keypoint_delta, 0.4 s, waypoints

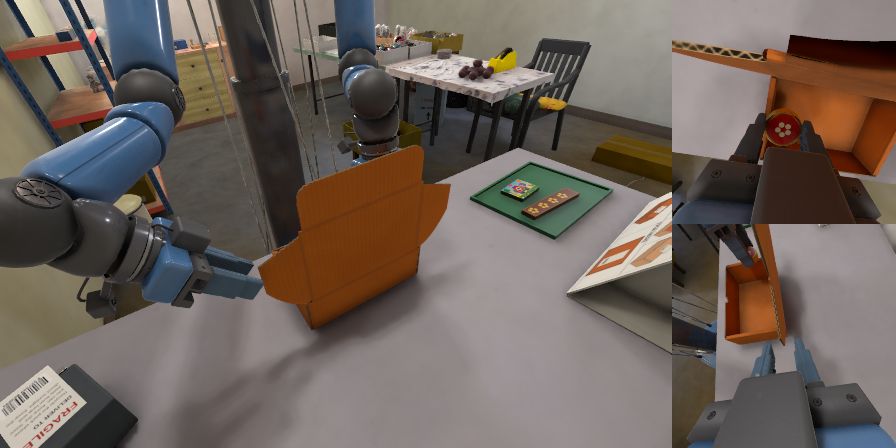R -148 305 288, 57 74 35, 51 1 -86, 30. L 65 372 491, 9 99 -14, -86 0 -51, 50. Base. Camera 495, -5 61 79, 100 9 0

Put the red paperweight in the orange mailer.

R500500500 L465554472502499501494500496 B500500500
